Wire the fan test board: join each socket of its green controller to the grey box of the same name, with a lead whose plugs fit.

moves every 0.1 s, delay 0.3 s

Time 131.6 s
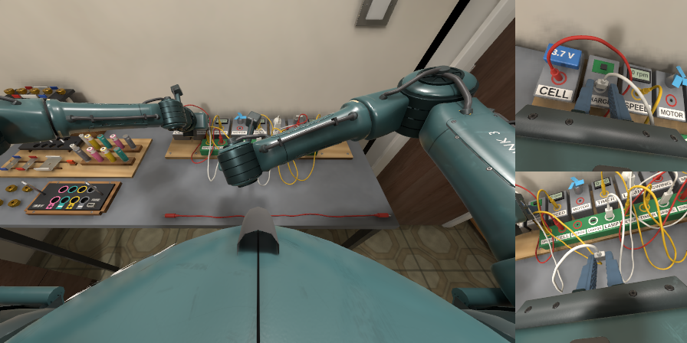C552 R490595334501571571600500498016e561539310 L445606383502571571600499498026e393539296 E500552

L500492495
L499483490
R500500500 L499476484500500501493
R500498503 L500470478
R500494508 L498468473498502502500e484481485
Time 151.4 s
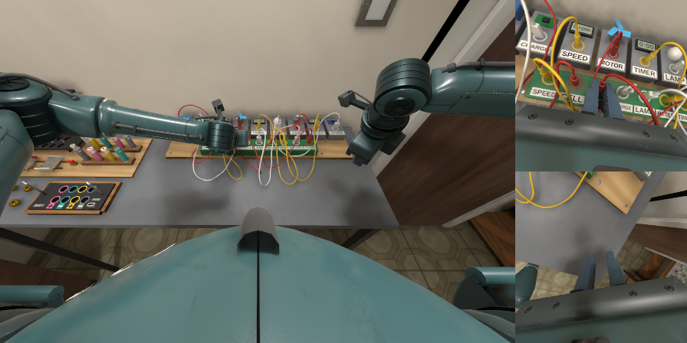C552 R562585323524594523568467565020e615523278 L476606364502570571600500498010e409538305 E500552

hold
L500499500
L500496498
L500490494
L500482489
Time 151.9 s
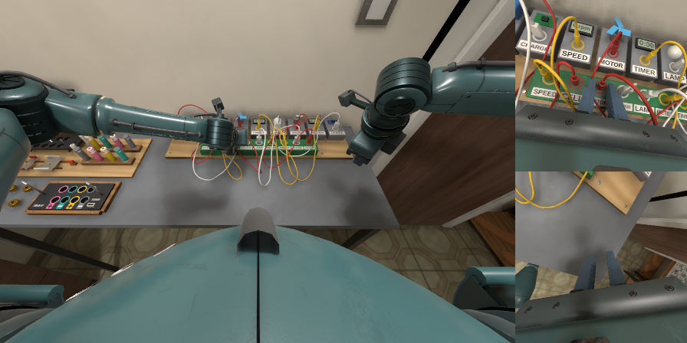C552 R562585323524594523568467565020e615523278 L476606364502571570600500497020e409538305 E500552

L499474484500500500540e492483496
L498470479499501501500e492479495
L495469475498502503500e490477493
L486475472493507508500
L474482472488512513500
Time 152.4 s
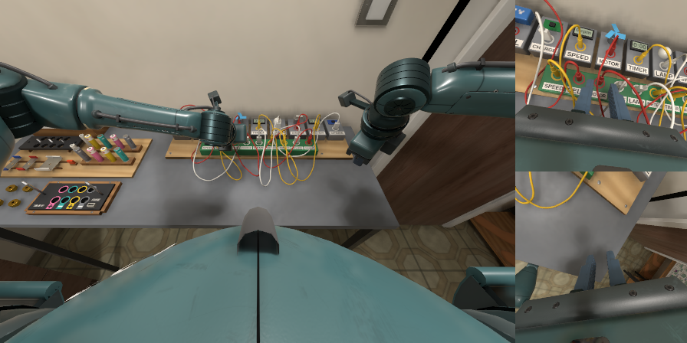C552 R562585323524594523568467565020e615523278 L476596357503572570600500496035e405532303 E500552

L463490472485515516500
L457496473483517517500
L455497473482518518500e472483474
L454497473482518518500e477485475
L455497473483517518500
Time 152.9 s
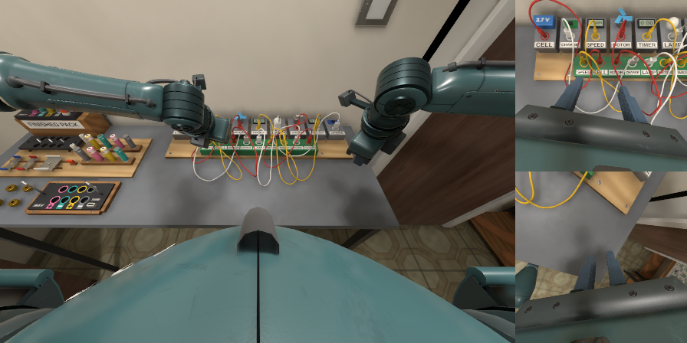C552 R562584323524594523568467565020e615523278 L462587343499584554595518474060e393521294 E500552

L455498474483517518500
L458497477484516517500
L464498480486514515500
L477499487491509510500
L489500494495504505500
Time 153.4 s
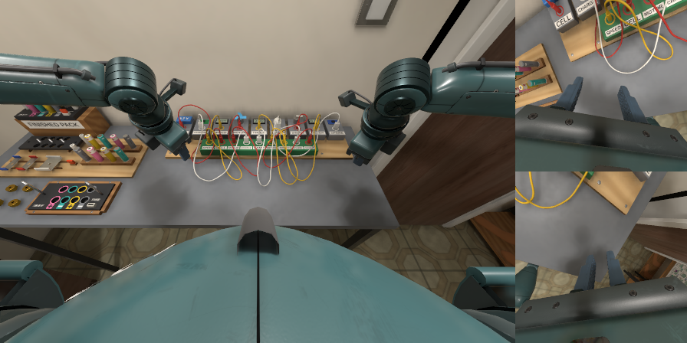C552 R562585323524594523568467565020e615523278 L439585329484594531573532440060e382516282 E500552

hold
hold
hold
L500500500
hold
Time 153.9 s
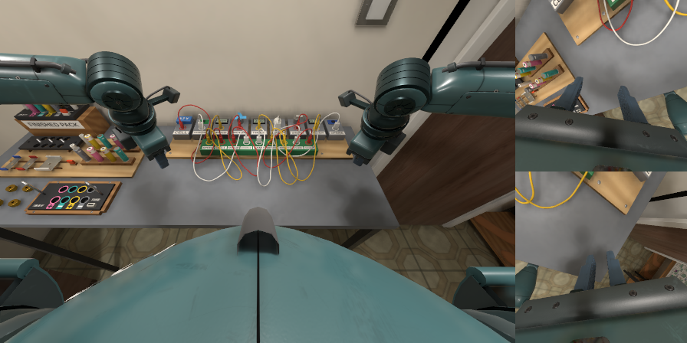C552 R562585323524594523568467565020e615523278 L433585326477594524565533431060e380516280 E500552

hold
hold
hold
hold
hold
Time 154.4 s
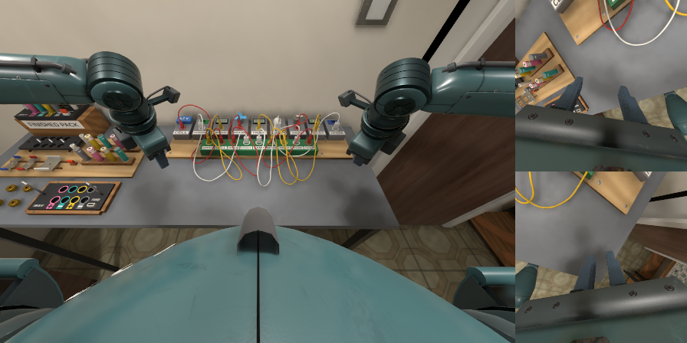C552 R562585323524594523568467565020e615523278 L433585326477594524565533431060e380516280 E500552

hold
hold
hold
hold
hold
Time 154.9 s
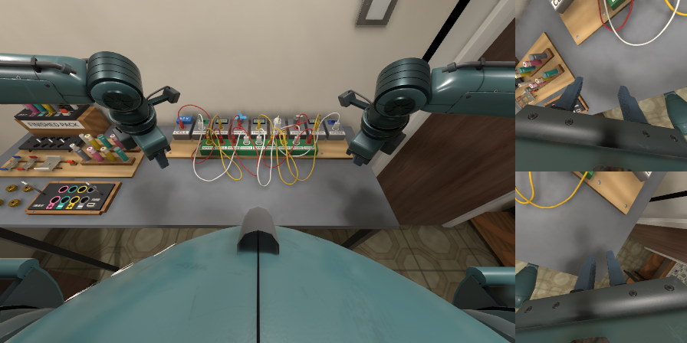C552 R562585323524594523568467565020e615523278 L433585326477594524565533431060e380516280 E500552

done
